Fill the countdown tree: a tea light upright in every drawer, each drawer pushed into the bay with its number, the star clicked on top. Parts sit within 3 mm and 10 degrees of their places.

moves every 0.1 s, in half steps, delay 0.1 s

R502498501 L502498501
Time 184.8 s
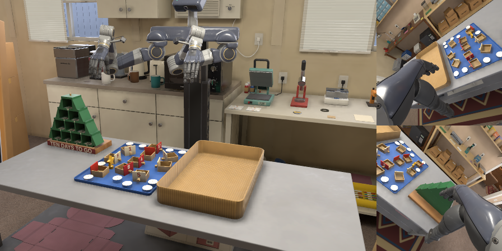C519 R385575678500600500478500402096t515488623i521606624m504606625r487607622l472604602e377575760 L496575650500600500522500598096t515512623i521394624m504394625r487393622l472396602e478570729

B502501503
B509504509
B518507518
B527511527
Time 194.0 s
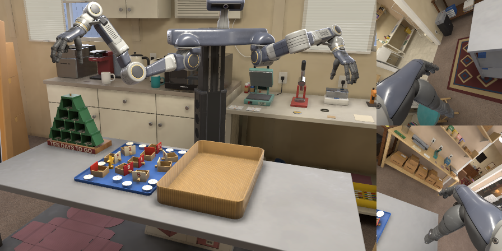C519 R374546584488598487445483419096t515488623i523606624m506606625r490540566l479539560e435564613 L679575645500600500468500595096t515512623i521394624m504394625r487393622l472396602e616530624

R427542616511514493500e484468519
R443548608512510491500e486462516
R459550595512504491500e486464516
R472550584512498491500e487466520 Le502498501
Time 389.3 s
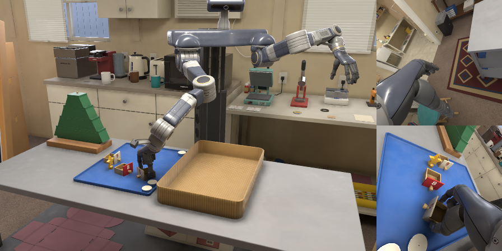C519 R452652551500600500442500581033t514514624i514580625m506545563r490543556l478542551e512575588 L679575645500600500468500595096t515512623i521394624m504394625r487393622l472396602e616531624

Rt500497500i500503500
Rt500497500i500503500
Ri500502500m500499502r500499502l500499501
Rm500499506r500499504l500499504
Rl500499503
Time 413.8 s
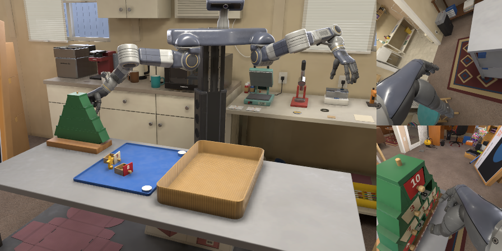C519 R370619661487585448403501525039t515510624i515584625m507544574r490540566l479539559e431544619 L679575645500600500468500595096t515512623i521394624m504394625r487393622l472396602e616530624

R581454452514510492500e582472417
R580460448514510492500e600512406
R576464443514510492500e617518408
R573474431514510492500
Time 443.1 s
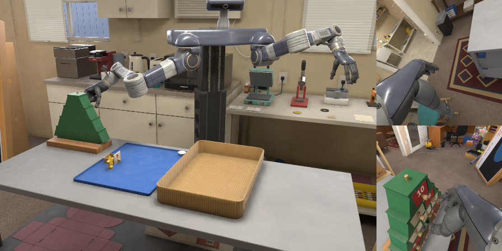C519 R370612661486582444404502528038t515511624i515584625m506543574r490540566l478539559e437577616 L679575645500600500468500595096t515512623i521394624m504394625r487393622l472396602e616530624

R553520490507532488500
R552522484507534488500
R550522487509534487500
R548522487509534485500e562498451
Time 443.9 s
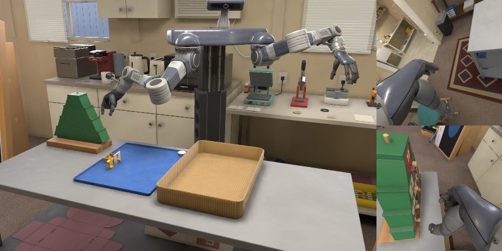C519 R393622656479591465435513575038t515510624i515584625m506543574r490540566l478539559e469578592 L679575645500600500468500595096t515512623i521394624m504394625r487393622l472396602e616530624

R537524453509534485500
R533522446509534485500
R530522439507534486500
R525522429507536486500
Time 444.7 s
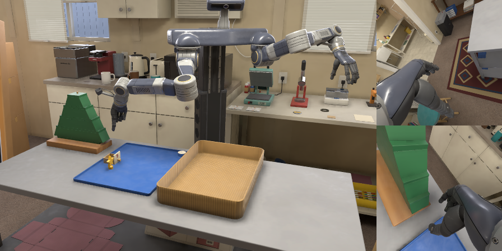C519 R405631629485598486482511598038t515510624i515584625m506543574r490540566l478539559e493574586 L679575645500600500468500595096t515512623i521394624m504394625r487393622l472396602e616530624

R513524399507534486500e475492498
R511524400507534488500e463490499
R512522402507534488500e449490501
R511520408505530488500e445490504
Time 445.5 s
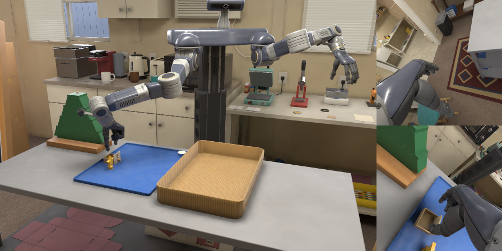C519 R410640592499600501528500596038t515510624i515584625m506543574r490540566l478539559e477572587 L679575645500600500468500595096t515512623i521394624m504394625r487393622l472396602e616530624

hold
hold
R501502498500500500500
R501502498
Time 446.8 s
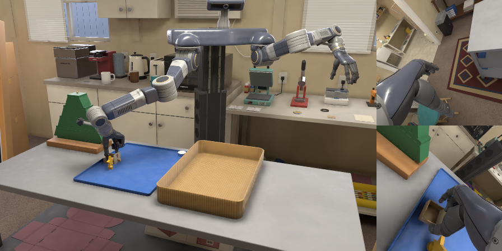C519 R411650589500600500531499595038t515510624i515584625m506543574r490540566l478539559e470576591 L679575645500600500468500595096t515512623i521394624m504394625r487393622l472396602e616530624

R500514500
hold
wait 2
Rt500508500i500491500
Rt500512500i500488500
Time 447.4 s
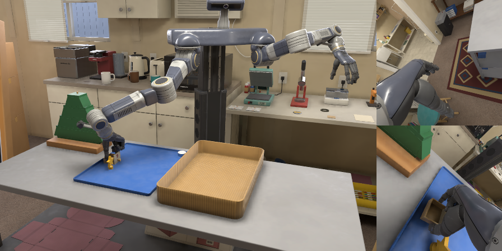C519 R410652589500600500531500595038t515510624i515584625m506543574r490540566l478539559e470577591 L679575645500600500468500595096t515512623i521394624m504394625r487393622l472396602e616530624

Rt500511500i500488500
Rt500503500i501496500
Rt501510498i502488498m500500498r500500498l501500498
R501502498t502518497i503481496m500500497r500500497
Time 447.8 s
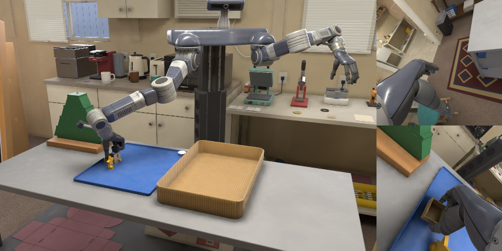C519 R410652589500600500531500595032t515514625i514579626m506543574r490540566l478539559e470577591 L679575645500600500468500595096t515512623i521394624m504394625r487393622l472396602e616530624

Rt502521496i502480496m500500497l501501497
Rt502523496i502479496m500500497r500500497
Rt501523496m500500497r500500497l501500498
Rm500500497l500500498
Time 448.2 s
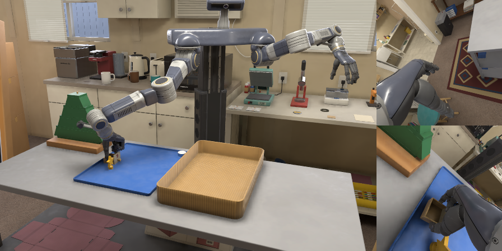C519 R411652589500600500531500595031t515514624i515577625m506543569r490540562l479540556e470577591 L679575645500600500468500595096t515512623i521394624m504394625r487393622l472396602e616530624

R502496499500498500500t501522496m500500497r500500497l500500498
R502488499500494500500
R502486499500488500500t502522496m500500497r500501497l500501498e518486489
R502492501500482500500e529492491
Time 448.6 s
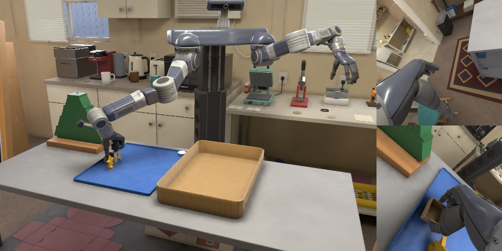C519 R411650589500600500528500596031t515514624i515577625m506543567r490540559l479540554e471577591 L679575645500600500468500595096t515512623i521394624m504394625r487393622l472396602e616530624

R505498503500480500500
R505500503501480502500m500501498r500501498l500501498
R503502503501482502500
R503504503502484499500
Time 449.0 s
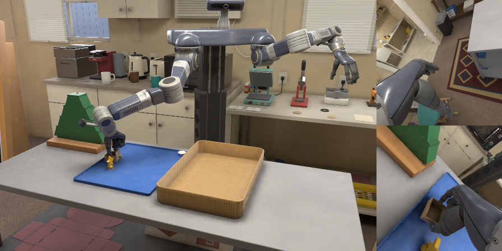C519 R411649590500600500513500599031t515514624i515577625m506544564r490541557l478541552e478577589 L679575645500600500468500595096t515512623i521394624m504394625r487393622l472396602e616530624

R502508501502488499500m500501499r499501499
R501514498
R501514498500498500500
R502508499
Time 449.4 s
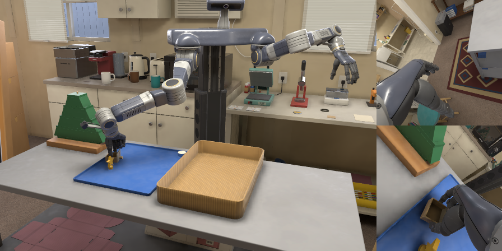C519 R411651591500600501505499600032t515514624i515577625m506545563r490542556l478542551e480579589 L679575645500600500468500595096t515512623i521394624m504394625r487393622l472396602e616530624

hold
hold
Rt501517498i501484498
R499502498t500506500i500495500
Rt500499500i500501500
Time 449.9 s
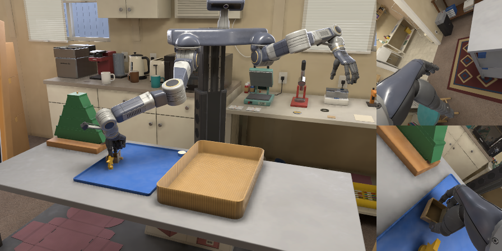C519 R412652591500600501505499600032t515514624i515578626m506545563r490542556l478542551e481579589 L679575645500600500468500595096t515512623i521394624m504394625r487393622l472396602e616530624

Rt500498500i500502500
Rt500497500i500503500
Rt500496500i500503500
hold
Rt500499500i500502500m500499505r500500503l500498504
Rm500498507r500499504l500499503
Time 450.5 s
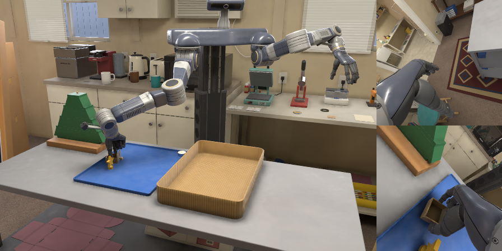C519 R411652591500600501505499600039t515510625i515582626m506545563r490542556l478542551e480579589 L679575645500600500468500595096t515512623i521394624m504394625r487393622l472396602e616530624

Rm500499508r500498507l501498506
Rm500500506r500500504l501499504
Rm500500505r500500504l500500503
Rl500500502
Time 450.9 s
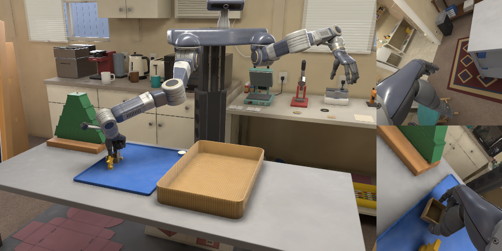C519 R411652591500600501505499600039t515510625i515583626m506544571r490541562l478539557e480579589 L679575645500600500468500595096t515512623i521394624m504394625r487393622l472396602e616530624

R501498498t500504500i500497500r500499503l501500502
R502480499i500496500
R506462500500498500500t500504500i500496500e518478489
R532456504500490500500t500504500i500496500e556478485
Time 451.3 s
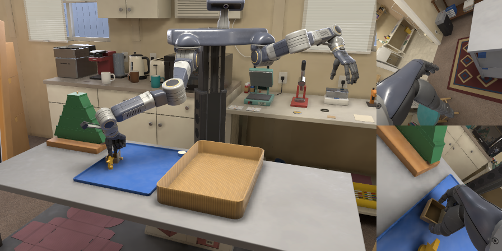C519 R411650591500600501505499600035t515512625i515581626m506543574r490540565l479539559e481578588 L679575645500600500468500595096t515512623i521394624m504394625r487393622l472396602e616530624

R562462509500480500500t500502500e598488489
R586478513500472500500t500509499i501490499m500500498r500500498l500500499e622498499
R597494516500468500500t500501500i500497500m500501500r500500501l500500501e632506515
R598502520502468501500i500501500m500500501r500500501e632508530
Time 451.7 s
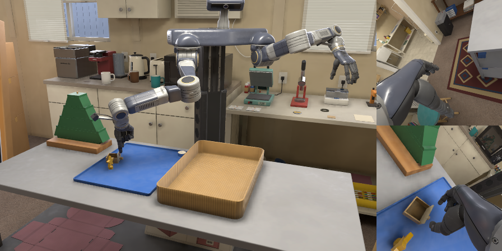C519 R424642593500600500491500600028t515517624i515576626m506543574r490540565l479539559e500575586 L679575645500600500468500595096t515512623i521394624m504394625r487393622l472396602e616530624

R599502522502468501500l500500501e625506542
R598502520502468499500i500503500e621502553
R600502518500468500500e614500565
R600502518500468500500e609496577
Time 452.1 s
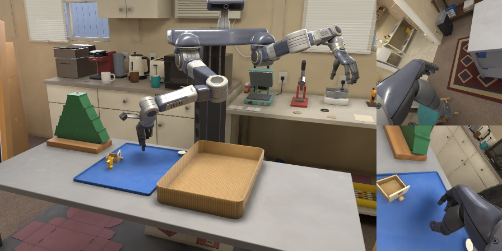C519 R446642598499600500466500594029t515516625i515577626m506543575r490540566l478539560e529576595 L679575645500600500468500595096t515512623i521394624m504394625r487393622l472396602e616530624

R598502518502468499500e599492586
R598502518501468498500e588488593
R593502517501470498500e577488598
R584502513502474499500e564486595
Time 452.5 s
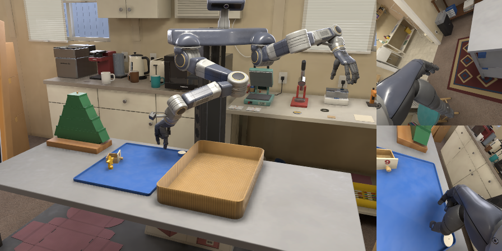C519 R468642602500600500444500583029t515516625i515577626m506543575r490540566l478539560e552575615 L679575645500600500468500595096t515512623i521394624m504394625r487393622l472396602e616530624

R573502512500476500500e547484587
R563504511500480500500e534484574
R550504508502484499500
R527502501
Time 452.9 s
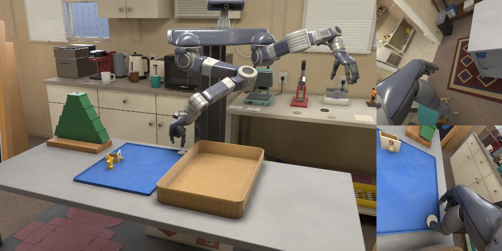C519 R484642606499600499429500571029t515516625i515577626m506543575r490540566l478539560e563572635 L679575645500600500468500595096t515512623i521394624m504394625r487393622l472396602e616530624

R508502498
hold
hold
hold
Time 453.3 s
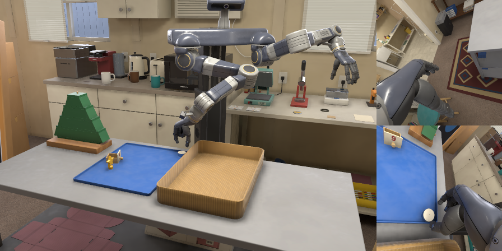C519 R488642606499600500427499568029t515516625i515577626m506543575r490540566l478539560e565571639 L679575645500600500468500595096t515512623i521394624m504394625r487393622l472396602e616530624

hold
R499502496
R497504495
hold
hold
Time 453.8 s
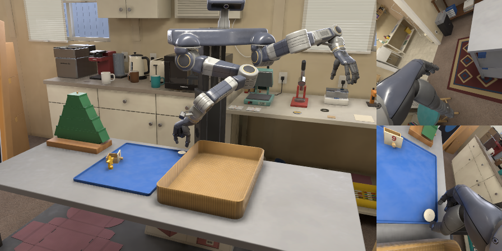C519 R488642606499600500427499568029t515516625i515577626m506543575r490540566l478539560e564571638 L679575645500600500468500595096t515512623i521394624m504394625r487393622l472396602e616530624

hold
R500524500
R500546500
R499546498
R498536499
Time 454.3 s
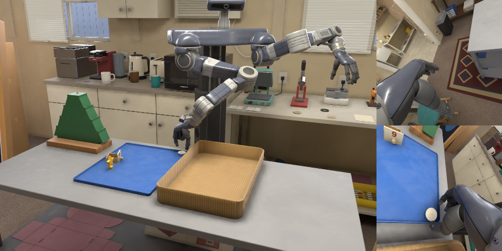C519 R488647606499600500427499568029t515516625i515577626m506543575r490540566l478539560e564574638 L679575645500600500468500595096t515512623i521394624m504394625r487393622l472396602e616530624

R493520506
R490508509
R486502510e502496499
R486502510
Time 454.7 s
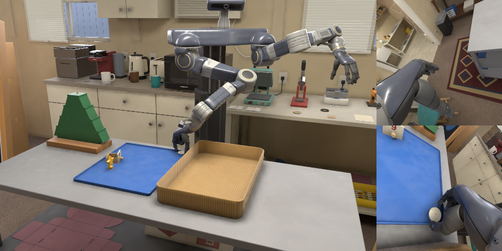C519 R486652608499600500427499568029t515516625i515577626m506543575r490540566l478539560e563577638 L679575645500600500468500595096t515512623i521394624m504394625r487393622l472396602e616530624

R486502510
R486502510
R486502510
R488502509
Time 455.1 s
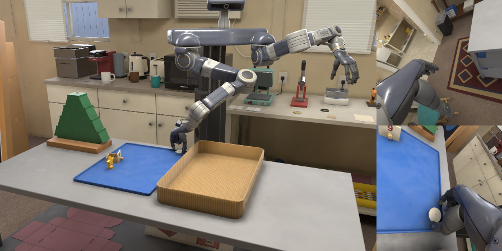C519 R483651610500600500427500568029t515516625i515577626m506543575r490540566l478539560e563577638 L679575645500600500468500595096t515512623i521394624m504394625r487393622l472396602e616530624

R493502504
R498502499500498500500
hold
R499502498500500500500
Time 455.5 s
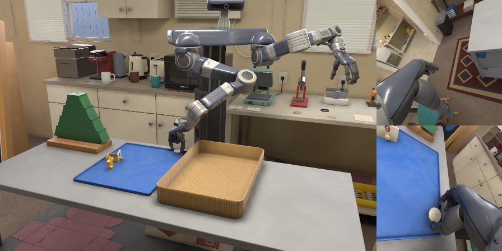C519 R482651612500600500426500568029t515516625i515577626m506543575r490540566l478539560e563578638 L679575645500600500468500595096t515512623i521394624m504394625r487393622l472396602e616530624

hold
R505508495
R508514492
R504512493
hold
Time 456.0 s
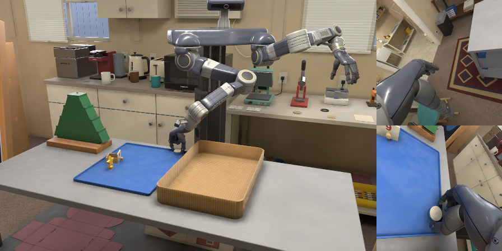C519 R483653611500600500427500568029t515516625i515577626m506543575r490540566l478539560e562578638 L679575645500600500468500595096t515512623i521394624m504394625r487393622l472396602e616530624

hold
hold
Rt500509500i500491500
Rt500504500i500497500m500500499
Rt500507499i500494499m500500497r500500497l501500498
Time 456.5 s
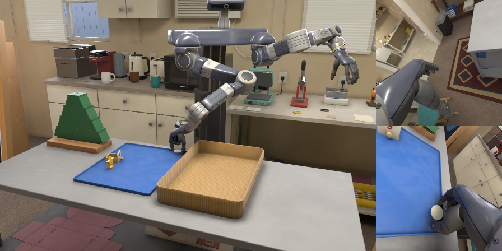C519 R483653611500600500427500568023t515520625i515573626m506543575r490540566l478539560e562578638 L679575645500600500468500595096t515512623i521394624m504394625r487393622l472396602e616530624

Rt500501500m500501500r500500499l501500500
Rt500505499i500493499m500500499r500500499l500500499
Rt500506499m500500497r500500498l500500498
R499488496r500500497
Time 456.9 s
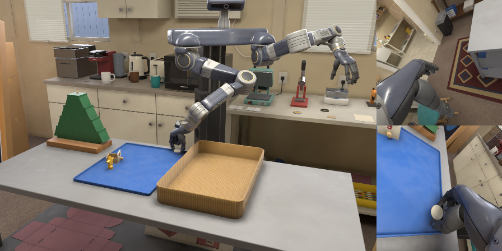C519 R483653611500600500427500568021t515522624i515571625m506544573r490540565l479539559e562578638 L679575645500600500468500595096t515512623i521394624m504394625r487393622l472396602e616530624

R495462497500502500500i501494499m500500497l501500497
R477450491500508500500t501505499m500500497r500500497e498476469
R446456483500518500500m500500497l501501498e477486426
R424466476500526500500r500501498l500501498e453500399
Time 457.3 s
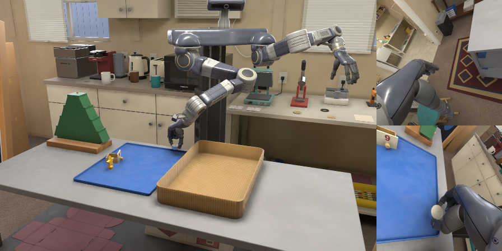C519 R477643609500600500432500573020t515522624i515571625m506544568r490540561l479539555e561575630 L679575645500600500468500595096t515512623i521394624m504394625r487393622l472396602e616530624

R412474473502530499500e436506390
R408480472500532500500e423506394
R408484472500532500500e412502401
R409488474500532500500e402500410
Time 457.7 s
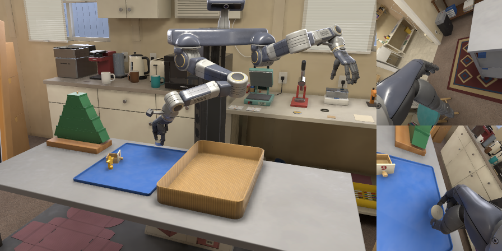C519 R459638604500600500449500586020t515522624i515571625m506544567r490541560l479540554e549576611 L679575645500600500468500595096t515512623i521394624m504394625r487393622l472396602e616530624

R409492474500532500500e395500422
R408498472501532502500e390500434
R406506473501532502500e385498445
R411510474498532501500e381496456
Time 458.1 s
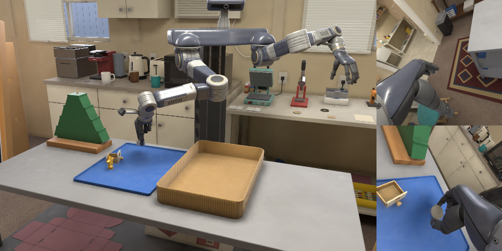C519 R439637599500600501472499596020t515522624i515571625m506544567r490541560l479540554e525576593 L679575645500600500468500595096t515512623i521394624m504394625r487393622l472396602e616530624

R415512475498530501500e385496470
R422512477498526501500e392496483
R432512478498524501500e403494492
R444510482501520502500e415492497
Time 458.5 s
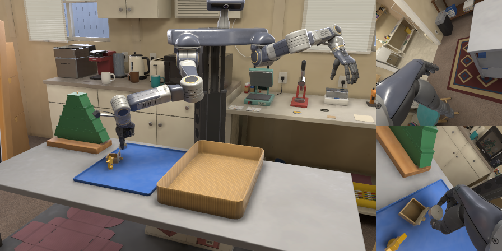C519 R420639594500600500493500600020t515522624i515571625m506544567r490541560l479540554e499575586 L679575645500600500468500595096t515512623i521394624m504394625r487393622l472396602e616530624

R453508485501516502500e428494502
R468506490498512501500e452496504
Re478500502
hold
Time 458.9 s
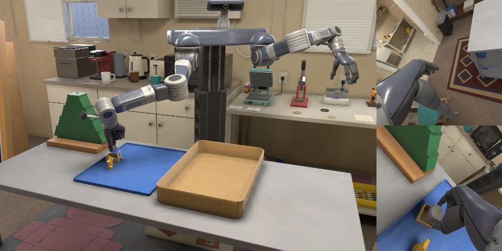C519 R411640591500600500505500600020t515522624i515571625m506544567r490541560l479540554e483574587 L679575645500600500468500595096t515512623i521394624m504394625r487393622l472396602e616530624

R501502498
hold
hold
R502518499
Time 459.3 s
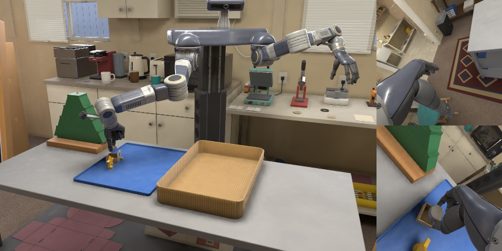C519 R411641591500600500505500600020t515522624i515571625m506544567r490541560l479540554e483574587 L679575645500600500468500595096t515512623i521394624m504394625r487393622l472396602e616530624

R502532499500498500500
R501534498
R501526498
R501514498
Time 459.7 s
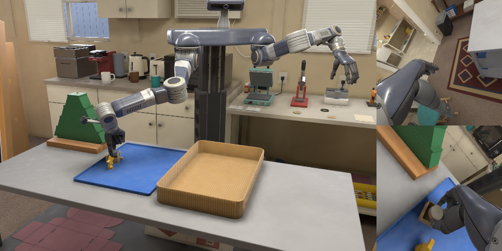C519 R411646591500600500504500600020t515522624i515571625m506544567r490541560l479540554e482577588 L679575645500600500468500595096t515512623i521394624m504394625r487393622l472396602e616530624

hold
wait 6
Rt500503500i500497500
Rt501500500i500499500
Rt500498500i500501500
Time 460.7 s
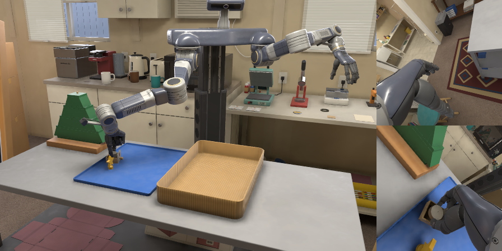C519 R411647591500600500504500600021t515522624i515571626m506544567r490541560l479540554e482577588 L679575645500600500468500595096t515512623i521394624m504394625r487393622l472396602e616530624

Rt500497500i500503500
Rt500496500i500504500
Rt500493500i500508500m500500502r500500502l500500501
Rt500491500i500510500m500500504r500499503l500500502
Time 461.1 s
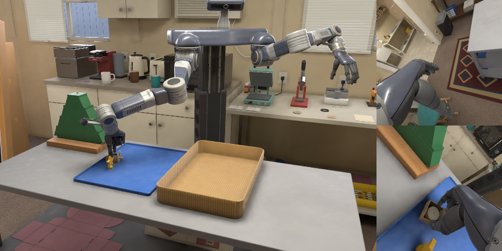C519 R411647591500600500504500600026t515518624i515575626m506544567r490541560l479540554e482577588 L679575645500600500468500595096t515512623i521394624m504394625r487393622l472396602e616530624

Rm500500505r500499504l500500503
Rm500500505r500499503
Rt500498500r500500502l500500502
Ri500501500m500500502r500500502
